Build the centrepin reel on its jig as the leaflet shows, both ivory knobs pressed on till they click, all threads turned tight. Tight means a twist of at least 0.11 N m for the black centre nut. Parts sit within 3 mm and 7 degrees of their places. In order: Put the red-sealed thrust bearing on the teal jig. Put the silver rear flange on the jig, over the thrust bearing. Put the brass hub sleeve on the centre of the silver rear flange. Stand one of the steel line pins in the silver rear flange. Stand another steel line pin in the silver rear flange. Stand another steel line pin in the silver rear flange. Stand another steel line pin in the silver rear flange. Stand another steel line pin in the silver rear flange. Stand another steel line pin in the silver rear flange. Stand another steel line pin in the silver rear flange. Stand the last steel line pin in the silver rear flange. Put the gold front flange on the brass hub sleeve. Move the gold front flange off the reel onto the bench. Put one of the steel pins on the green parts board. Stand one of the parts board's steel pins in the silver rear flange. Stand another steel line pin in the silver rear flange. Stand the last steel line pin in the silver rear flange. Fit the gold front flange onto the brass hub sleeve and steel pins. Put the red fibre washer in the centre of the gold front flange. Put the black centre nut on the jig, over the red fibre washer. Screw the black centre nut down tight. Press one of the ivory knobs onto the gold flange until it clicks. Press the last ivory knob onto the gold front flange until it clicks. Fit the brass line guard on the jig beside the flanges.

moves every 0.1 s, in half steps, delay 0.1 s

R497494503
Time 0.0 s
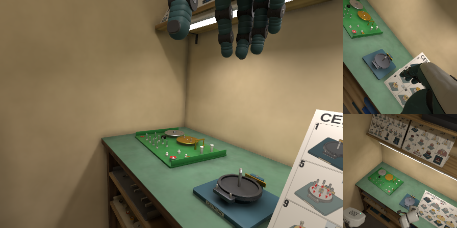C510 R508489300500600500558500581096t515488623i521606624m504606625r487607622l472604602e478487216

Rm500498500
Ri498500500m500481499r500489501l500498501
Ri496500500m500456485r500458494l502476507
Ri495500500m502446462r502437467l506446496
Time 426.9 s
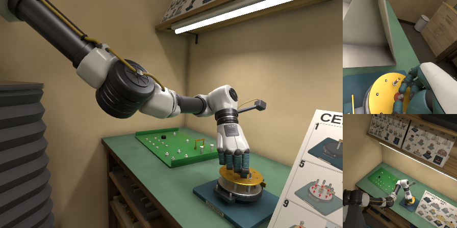C510 R547561369515599498488500401007t518531607i518561609m507545564r490542557l478541552e473505353

hold
hold
hold
hold
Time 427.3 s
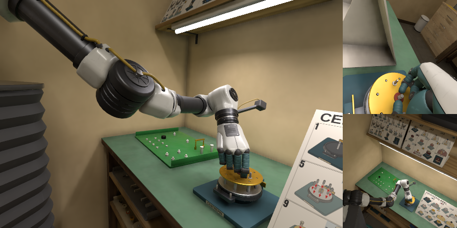C510 R547561370515599498488500401007t518531607i518561609m507545564r490542557l478541552e474505353

hold
Rt499501499i500496498
Rt500501500i500499500
Rt500498500i500502500
Rt500496500i500504500
Rt500494500i500508500m500500502r500500502l500499501
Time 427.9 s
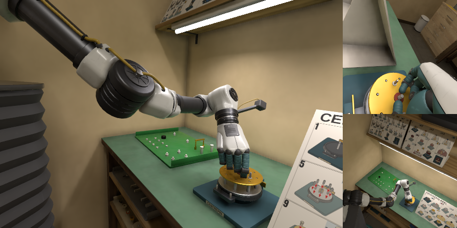C510 R547561370515599498488500401008t518530607i518562609m507545564r490542557l478541552e474505353

Rt500496500i499506500m500499505r500500503l500500503
Ri499504499m500499507r500499504l500499503
Rm500500506r500500504
Ri500500499m500500504r500501503l501498503
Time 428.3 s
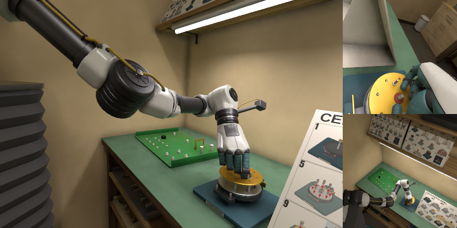C510 R547561370515599498488500401016t518525607i517569608m507543570r490541561l478540555e474505353

Rt500501500m500500503r500500502l501498503
Rr500500502l501499503
hold
Rr500499501
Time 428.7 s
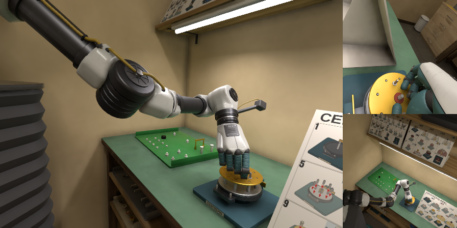C510 R547561370515599498488500401015t518526607i517569607m507544574r490541565l479538559e473505353

R496494500r500499501l500501501
R496488500
R496478500
R496466502500492502500
R496458504498484504500
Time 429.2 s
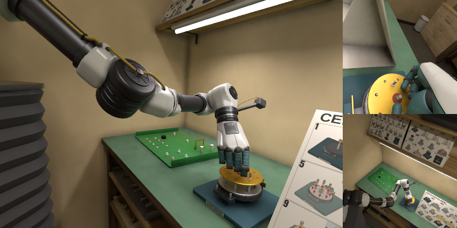C510 R546558370514599498490500401015t518526607i517569607m507544574r490540566l478539559e474504351

R494460506496476506500
R494466508496472508500
R494472508498470508500
R494476508498472506500
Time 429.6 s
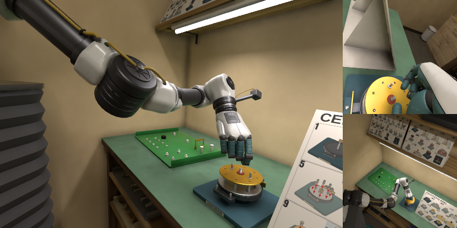C510 R546551371510600499508498400015t518526607i517569607m507544574r490540566l478539559e475503347

R496482506498480504500
R496486504500488504500
R496492502500494502500
hold
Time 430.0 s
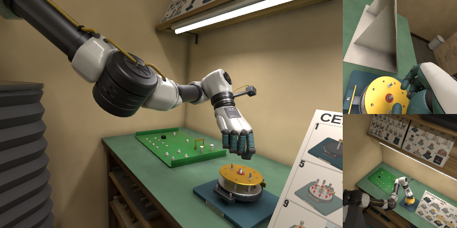C510 R545549372507600499518498402015t518526607i517569607m507544574r490540566l478539559e476502344

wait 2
Rt500499500i500500502
Rt500495507i498507510
Rt501482516i497521517
Rt498470516i498527514
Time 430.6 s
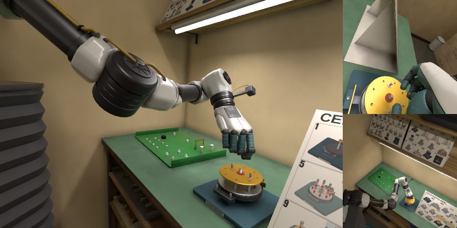C510 R545549372508600499518498402021t518522612i516574616m507544574r490540566l478539559e476502344

Rt498470508i500526504
Ri501514499
Rt499492498i501507498
Rt499497499
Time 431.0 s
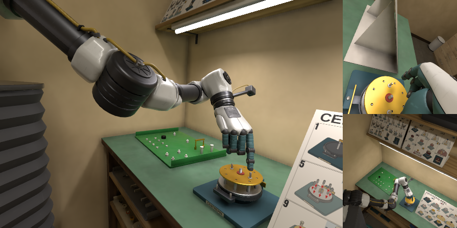C510 R545549372508600499518498402069t516490624i515605624m507544574r490540566l478539559e476502344

hold
hold
R494494506500496500500i500503499
R489492517500490500500t500510502i500494501
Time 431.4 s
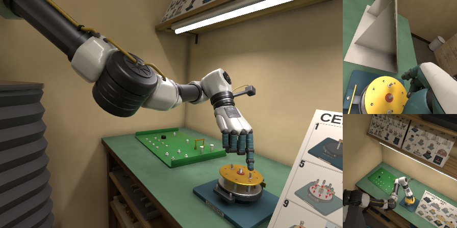C510 R545549373508600499519498402070t515488623i515603625m507544574r490540566l478539559e476502344

R482494535498480500500t500516502i500488501
R475498551498472502500t500514501i500489500
R469502564498466502500t500509500i500494499
R466502570498462502500t500508499i500492499
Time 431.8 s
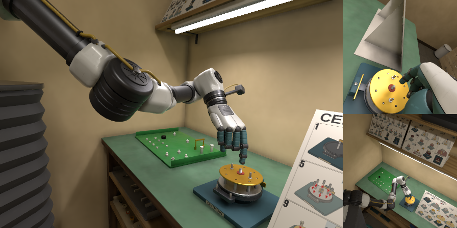C510 R541549381507600499535497406047t515504625i515590626m507544574r490540566l478539559e472506347

R466504574498460500500t500510500i500489500
R464504574498458500500t500510500i500489500
R464506572498458500500t500510500i500489500
R466506572498460502500t500508500i500495500
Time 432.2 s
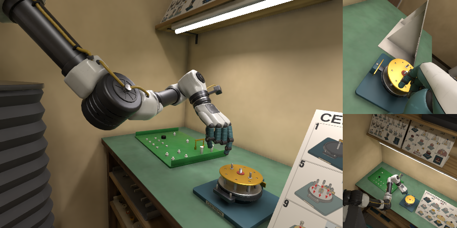C510 R535550395506600499559496420029t515516625i515576626m507544574r490540566l478539559e465513354

R466506574498460502500t500502500i500496500
R466506574498460500500t500503500
R466506572498460500500t500502499i500495499
R466506572498460500500t500501500i500499500
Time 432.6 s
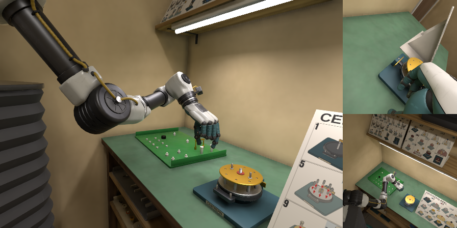C510 R528552410505600499579495439021t515521625i515572625m507544574r490540566l478539559e457518362

R464506572498460502500t500501500
R464504572500460502500
R466504572500460502500
R466506572500458502500
